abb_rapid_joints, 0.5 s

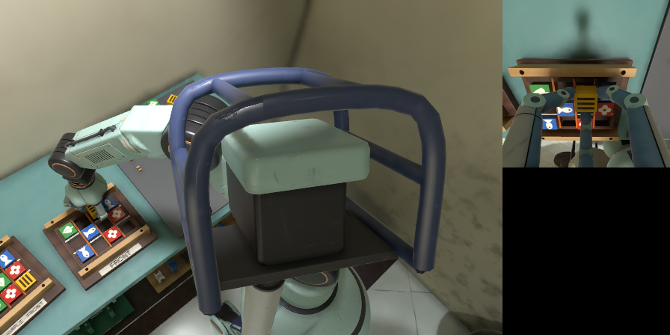R joints -32 34 94 -6 45 154, 443 289 75, 1 0 -100, -47 -88 0, 36, tips 0 -27 146, 23 13 146, -21 12 146. Torso joints 285. Base. Camera -106 386 1132, 32 -41 -85, -64 -76 12
MoveAbsJ [-32.4,34.5,93.8,-5.6,45.4,153.9], vmax, fine, tool0;
g_MoveTo 35.6;
Set_thumb [0.0,-26.6,146.3];
Set_index [23.0,12.7,146.4];
Set_middle [-21.5,11.9,146.3];
Set_torso [285.4];
Set_base [0.0,0.0,0.0];

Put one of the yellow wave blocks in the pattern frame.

MoveAbsJ [-32.9,35.2,94.7,-6.7,43.1,155.4], vmax, fine, tool0;
g_MoveTo 20.5;
Set_thumb [0.0,-20.4,144.1];
Set_index [16.0,5.7,143.4];
Set_middle [-15.4,7.9,144.2];
Set_base [-0.1,0.2,0.0];
